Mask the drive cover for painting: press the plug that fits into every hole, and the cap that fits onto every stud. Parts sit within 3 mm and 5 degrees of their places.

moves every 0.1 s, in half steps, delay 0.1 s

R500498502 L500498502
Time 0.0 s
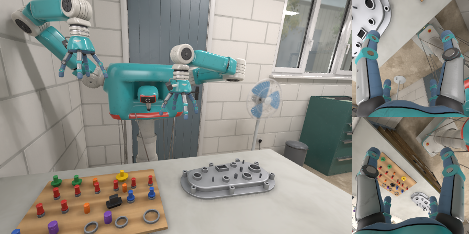C516 R415504411501600500596499529126t500427623i572500623m500572623r428500623e350453443 L503537413501600500404501471126t500573623i573500623m500427623r427500623e564495449

B497500504
B490500513
B480500527
B471500541
R499494508 L499494508 B462500553
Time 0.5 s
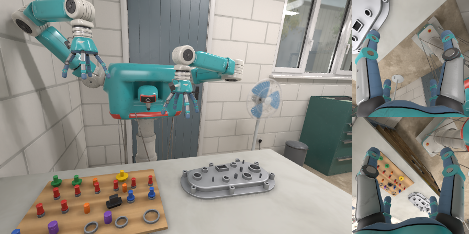C516 R417504416501600500594499535126t500427623i572500623m500572623r428500623e351453444 L505537423501600501406501465126t500573623i573500623m500427623r427500623e564495464

B455500565
B449501576
L500498502 B445501586
R500498500 B443502595
L500496502 B444502600
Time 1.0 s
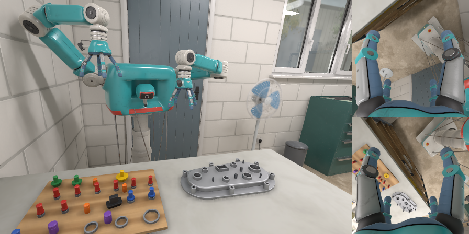C516 R424504434501600500584499554126t500427623i572500623m500572623r428500623e354453448 L508537460501600500416501446126t500573623i573500623m500427623r427500623e558495512

B446503600
B449503598
B455505590
B463506580
B472507571
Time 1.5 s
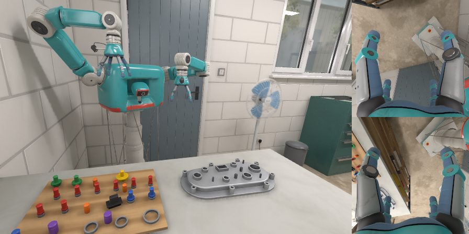C516 R430503453501600500570499571126t500427623i572500623m500572623r428500623e358453450 L506536497501600500430501429126t500573623i573500623m500427623r427500623e543495559

R502500498 B481508559
L500500496 B491508545
R500498498 B502509532
B514509523
L504500498 B526509516
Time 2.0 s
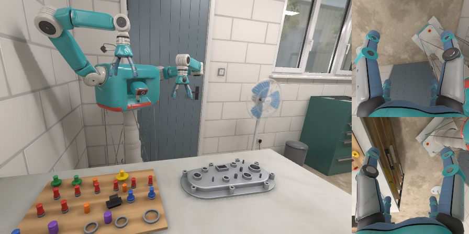C516 R442503458501600500559499581126t500427623i572500623m500572623r428500623e372453444 L511536512501600500441501419126t500573623i573500623m500427623r427500623e539495579

R502500496 L502500496 B537508509
B546508512
B554508519
B561508525
B566508529
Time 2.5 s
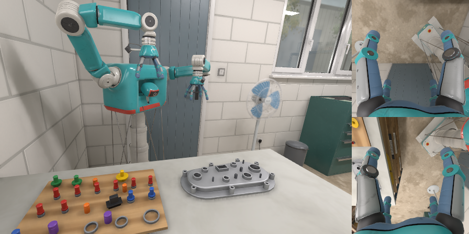C516 R477504447501600501548499588126t500427623i572500623m500572623r428500623e409453425 L538537511500600501452501412126t500573623i573500623m500427623r427500623e556495580

L502498500 B567509530
B567509529
B564509525
B560510521
B553510516
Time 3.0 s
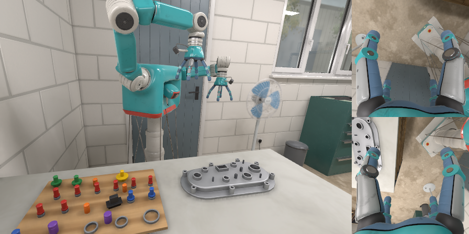C516 R525504440500600501531499595126t500427623i572500623m500572623r428500623e462453406 L574537513500600501469501405126t500573623i573500623m500427623r427500623e579495585

L496496500 B544511510
B534512502
B522512493
B510513485
hold
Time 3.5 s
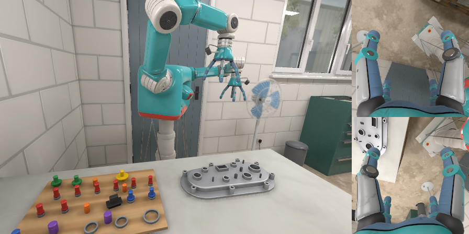C516 R546504439500600501525499597126t500427623i572500623m500572623r428500623e485453400 L590537514500600501475501403126t500573623i573500623m500427623r427500623e591495586

hold
hold
hold
hold
hold
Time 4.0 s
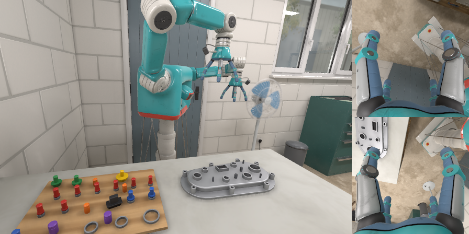C516 R545504438500600501527499596126t500427623i572500623m500572623r428500623e482453401 L590537513500600501473501404126t500573623i573500623m500427623r427500623e592495584

hold
hold
hold
B501500498
B503500492
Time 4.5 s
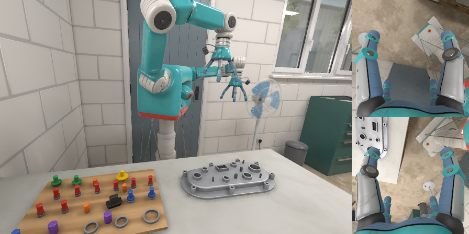C516 R544504437500600501527499596126t500427623i572500623m500572623r428500623e483453400 L590536512500600501473501404126t500573623i573500623m500427623r427500623e593495584

B505500482
B508499469
R494496500 L494496500 B513498455
B517497445
R502500496 L504500496 B521496436
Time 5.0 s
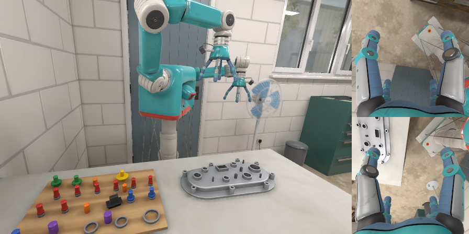C516 R541504431501600501537499593126t500427623i572500623m500572623r428500623e475453400 L594536500500600501463501407126t500573623i573500623m500427623r427500623e605495571

B524495427
B526492426
L498498498 B528489431
B529487439
B529486443
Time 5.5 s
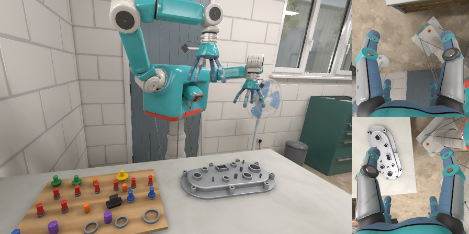C516 R524504415501600501564499577126t500427623i572500623m500572623r428500623e453453407 L597537464500600501436501423126t500573623i573500623m500427623r427500623e629495529

B528484444
R498498500 B527482448
B526480452
B523478457
B520476465
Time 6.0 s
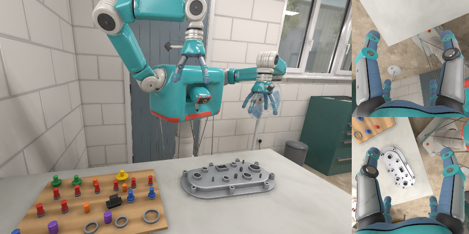C516 R510504404501600500582499557126t500427623i572500623m500572623r428500623e438453416 L593537433500600501418501443126t500573623i573500623m500427623r427500623e640495486

B516474476
B512473485
B508471495
R500496502 L500496504 B503470506
R500496504
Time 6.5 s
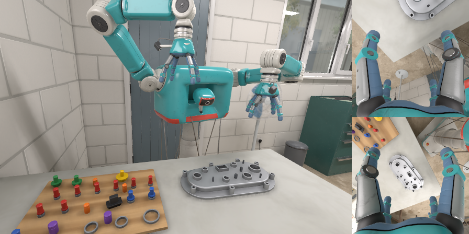C516 R504504399501600501588499548126t500427623i572500623m500572623r428500623e434453419 L589537419501600501412501453126t500573623i573500623m500427623r427500623e643495467

hold
hold
hold
hold
hold
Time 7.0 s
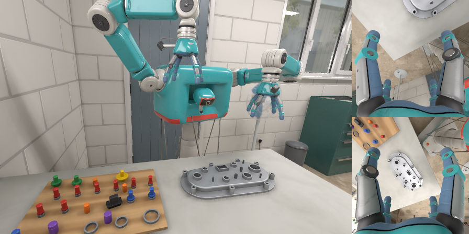C516 R506504399501600500587499550126t500427623i572500623m500572623r428500623e436453416 L591537421501600501413501450126t500573623i573500623m500427623r427500623e643495470

hold
hold
R496498500t500507500i494500500m500494500r506500500 L519498513 B500500500
R494498496t500512500i488500500m500488500r512500500 L542498527
R497498492t500511500m500489500r511500500 L554498530
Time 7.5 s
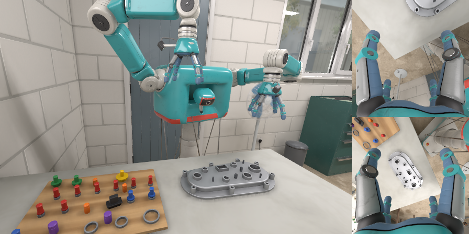C516 R507504397501600501586499550119t500434624i567500624m500567624r433500624e437454415 L597537423500600500414501450126t500573623i573500623m500427623r427500623e648495474

R488496499t500509499i490500499m500490499r510500499 L542496529
Rt500506500i490500500m500490500r510500500 L519494521
R496498500t500505500i489500500m500489500r511500500
Rt500505500i488500500m500488500r512500500 L504500498
Rt500506500i489500500m500489500r511500500
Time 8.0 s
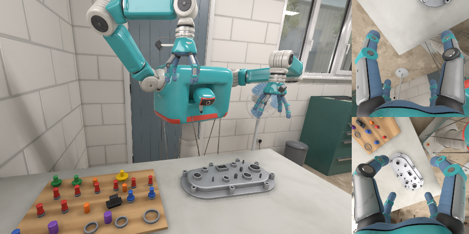C516 R505504398501600500587499550092t500445623i550500623m500550623r450500623e435454416 L602537427500600500413501450126t500573623i573500623m500427623r427500623e651495479

Rt500507500i489500500m500489500r511500500 L500496504
R500496504t500508500i488500500m500488500r512500500
Rt500509500i488500500m500488500r512500500
Rt500509500i488500500m500488500r512500500
Rt500511500i488500500m500487500r513500500 L500498502
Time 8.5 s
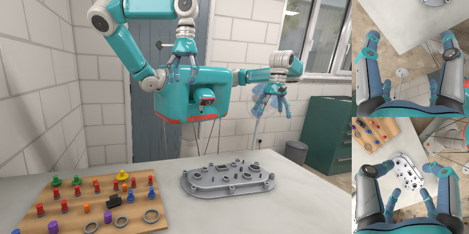C516 R505504398501600500587499550064t500457623i534500623m500534624r466500624e435454416 L602537427500600501413501450126t500573623i573500623m500427623r427500623e651495479

Rt500512500i487500500m500487500r513500500
R496498500t500512500i489500500m500492500r508500500
R492498493498498500500t500513500i494500500m500494500r506500500
R487498487496496500500t500513500i496500500m500496500r504500500
R481498483496492500500t500508497i487500495m500486495r514500495e485502507
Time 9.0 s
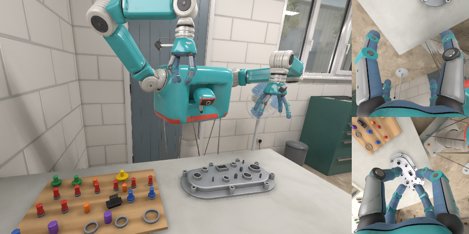C516 R503504396501600499586500551033t500475624i521500624m500522624r478500624e434455416 L602537427500600501413501450126t500573623i573500623m500427623r427500623e652495479

R475500478494490498500t500502500i499500500m500498500r502500500e483500513
R470500474494490498500t500502500i501500500m500501500r499500500e477504512
R462502469494488500500e473508510
R456504463492484499500e471510512
R452506463492482499500e467514512
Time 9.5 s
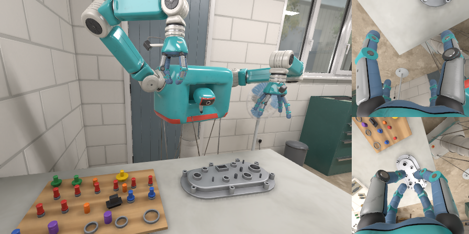C516 R495505388503600494580501560026t500480623i519500623m500520623r480500623e428456420 L602537427500600501413501450126t500573623i573500623m500427623r427500623e652495479

R448508462492480499500e467516512
R445514460492476499500e465520512
R443520460494474500500e463524510
R442524462494472502500e463528508
R444530464494468502500e466530506
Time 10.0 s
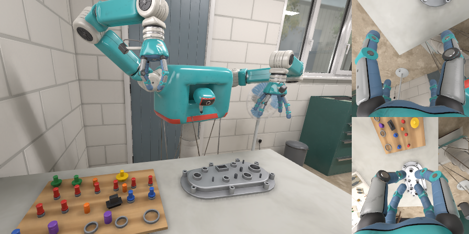C516 R481510376506599489564505577026t500480623i520500623m500520623r480500623e418462422 L602537427500600501413501450126t500573623i573500623m500427623r427500623e652495479

R446538466496464502500e466534502
R450544469498462502500e468538498
R456552473498458504500e472540494
R462556475498456504500e477544490
R471560480500452504500e479546487
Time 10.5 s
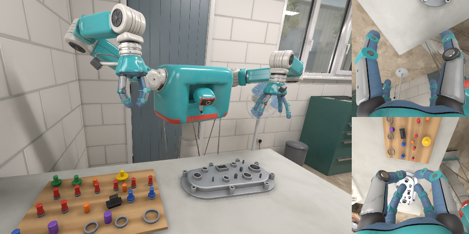C516 R469523368509599489531508595026t500480623i520500623m500520623r480500623e409473421 L602537427500600500413501450126t500573623i573500623m500427623r427500623e652495479

R479566483500450504500e485546483
R487568487500448504500e489544479
R497566492502444504500
R504566494502442506500
R506568496502444506500e504538472
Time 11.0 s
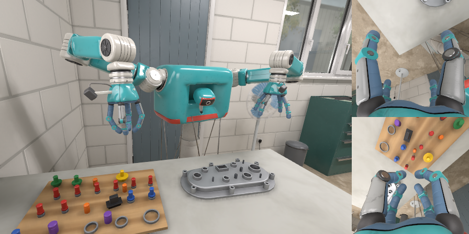C516 R467542364510599494481508598026t500480623i520500623m500520623r480500623e407485415 L602537427500600500413501450126t500573623i573500623m500427623r427500623e652495479

R512562499502444504500e508532472
R518556501500444504500e512526473
R520552503500446506500e514524473
R520546503500448506500e516520473
R520542505502450506500e518516473
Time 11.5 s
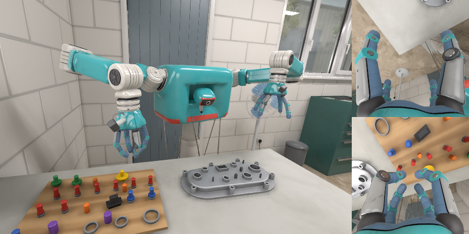C516 R472558364507600498434506575026t500480623i520500623m500520623r480500623e410493408 L602537427500600501413501450126t500573623i573500623m500427623r427500623e652495479

R520538507500452506500e518516475
R518532507500458506500e515514479
R516526507500464504500e517506481
R514520505500468504500e513506485
R510516505500474504500e513504487
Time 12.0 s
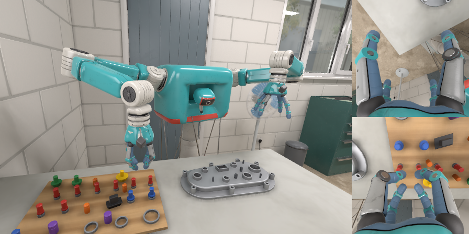C516 R477566365502600500411502545026t500480623i520500623m500520623r480500623e415495402 L602537427500600501413501450126t500573623i573500623m500427623r427500623e652495479

R506512504502480504500e511502489
R506506502500486502500
R502504502500492500500
R500500502500496500500
hold
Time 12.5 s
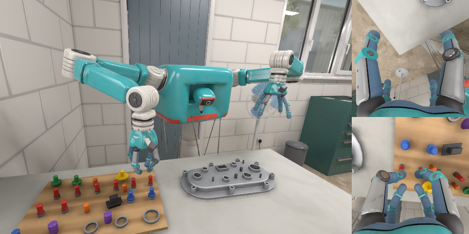C516 R478569366500600500406500534026t500480623i520500623m500520623r480500623e416496400 L602537427500600500413501450126t500573623i573500623m500427623r427500623e652495479

hold
R500498502
hold
hold
R498496502
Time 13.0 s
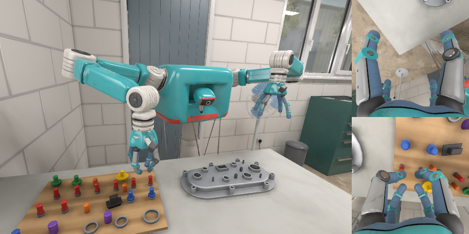C516 R478569366500600500406500534026t500480623i520500623m500520623r480500623e416496400 L602537427500600501413501450126t500573623i573500623m500427623r427500623e652495479

R498496504
hold
R498496502
hold
hold
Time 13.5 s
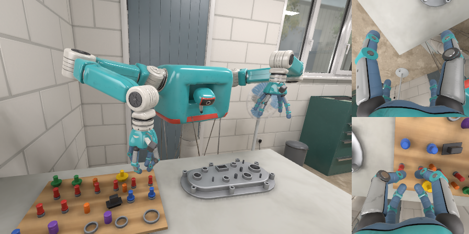C516 R478569366500600500406500534026t500480623i520500623m500520623r480500623e416496401 L602537427500600501413501450126t500573623i573500623m500427623r427500623e652495479

R506498502
R514498505
R522498507
R525502510
R520506507500500498500
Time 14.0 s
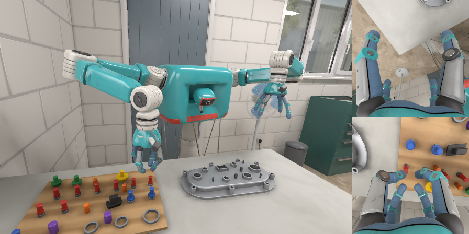C516 R482569367500600500406500534026t500480623i520500623m500520623r480500623e418497399 L602537427500600501413501450126t500573623i573500623m500427623r427500623e652495479

R510508505
hold
hold
R498498502498500500500
hold
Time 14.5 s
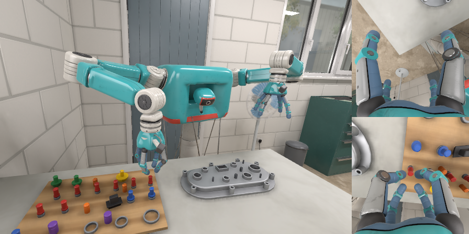C516 R483570368501600500406501534026t500480623i520500623m500520623r480500623e419498398 L602537427500600501413501450126t500573623i573500623m500427623r427500623e652495479

hold
R500506500
R500516500
R500522502
R498524502t500504500i496500500m500496500r504500500
